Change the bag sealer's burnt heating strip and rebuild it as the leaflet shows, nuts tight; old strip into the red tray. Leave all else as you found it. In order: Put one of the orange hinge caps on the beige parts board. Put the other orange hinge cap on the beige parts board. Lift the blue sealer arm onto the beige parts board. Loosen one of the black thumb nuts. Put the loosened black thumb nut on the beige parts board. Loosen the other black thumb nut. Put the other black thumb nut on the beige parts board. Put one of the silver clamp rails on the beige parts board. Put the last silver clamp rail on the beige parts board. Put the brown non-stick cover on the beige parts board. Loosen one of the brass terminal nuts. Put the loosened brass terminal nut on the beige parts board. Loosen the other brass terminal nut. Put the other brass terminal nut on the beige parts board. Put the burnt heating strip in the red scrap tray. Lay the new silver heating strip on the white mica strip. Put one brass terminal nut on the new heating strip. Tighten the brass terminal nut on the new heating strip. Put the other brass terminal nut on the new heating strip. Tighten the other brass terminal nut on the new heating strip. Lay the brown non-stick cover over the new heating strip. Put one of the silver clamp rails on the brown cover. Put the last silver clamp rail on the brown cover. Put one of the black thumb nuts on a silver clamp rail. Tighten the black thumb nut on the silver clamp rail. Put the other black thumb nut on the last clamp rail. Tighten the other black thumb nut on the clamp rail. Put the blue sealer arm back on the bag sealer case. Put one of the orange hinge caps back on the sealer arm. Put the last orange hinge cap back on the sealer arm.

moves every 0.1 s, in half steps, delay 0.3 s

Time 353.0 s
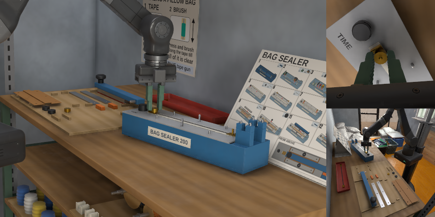C514 R493594633500600500595500531020e429469620

R492484502500496500500
R485466508500490500500
R467458525500474498500
R445458543500454498500
R427468555500438500500
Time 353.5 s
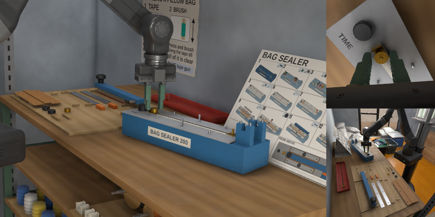C514 R492593634500600500595500532028e428469620

R420482561500432500500
R417492562500430500500
R417498562500430500500
R417504562500430502500
R418508562500430502500
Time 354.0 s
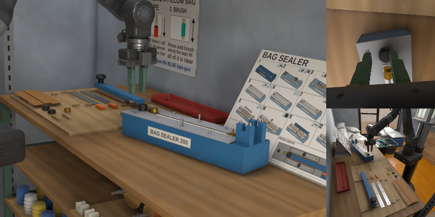C514 R477584646501600500570499571028e414461622

R419512564500430500500
R418514562500430500500
R418518562500430500500
R420520561500432502500
R420522559500432502500
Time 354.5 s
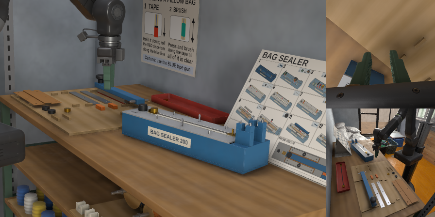C514 R455585664501600500509500600028e402459629

R422526559502432501500
R426530558502436501500
R431532552500440500500
R446532540500454500500
R465528525502472501500
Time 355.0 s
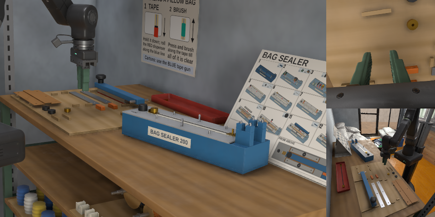C514 R433592681500600500445500583028e393460639

R484518510502486501500
R496506501
R500500498500500500500
hold
hold
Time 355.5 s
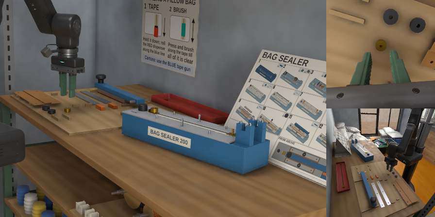C514 R420600691500600500418500557028e389465648

hold
hold
R501498496
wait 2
R500516498
R498534499
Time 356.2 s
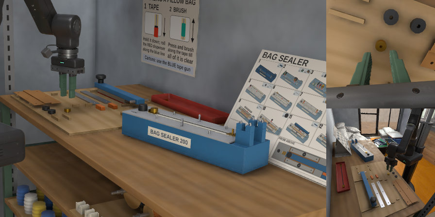C514 R420600691500600500418500557028e389465649

R498540499
R500538498
R500530498
R500520498
R499510496
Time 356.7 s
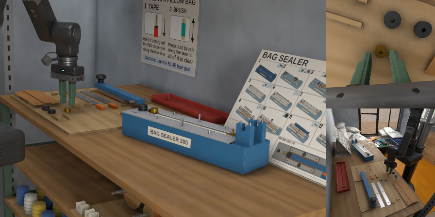C514 R420607691500600500418500557028e390468653

R500502498
hold
R500498498500500500472
hold
hold
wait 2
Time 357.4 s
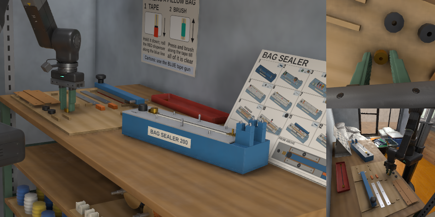C514 R420611691500600500418500557028e391471657

hold
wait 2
R505478495500498500500
R513458486500494500500
R535450467500484500500
R557450449500476500500
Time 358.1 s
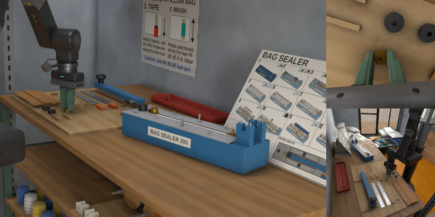C514 R420611691500600500418500557020e391471657

R571456437500472500500
R576462432500470500500
R578468431500468498500
R577472429500466498500
R579476429498466499500
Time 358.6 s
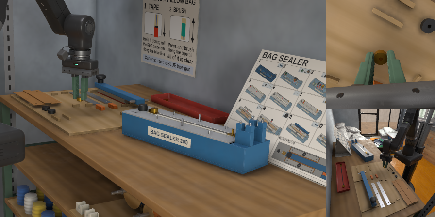C514 R434598679499600501408499540020e395464644

R579480429498466499500
R579482429500466498500
R581482428500468498500
R581484428500468498500
R580486431500466498500
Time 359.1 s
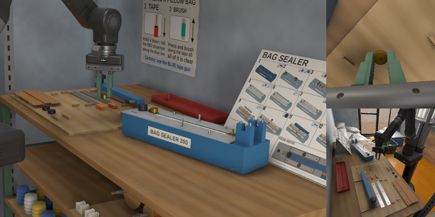C514 R456591660499600500400499508020e405461631

R580486431498466500500
R579486429498466500500
R579488429500466498500
R579490429500466498500
R580490431500466498500
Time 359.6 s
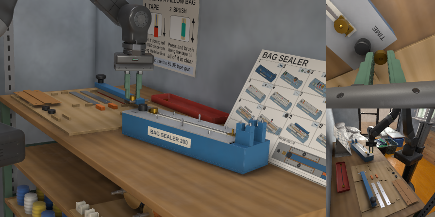C514 R479587640499600500403499476020e416462622

R580490431500466498500
R579492429500466498500
R579492429500466498500
R577492429500466500500
R578494431500466500500
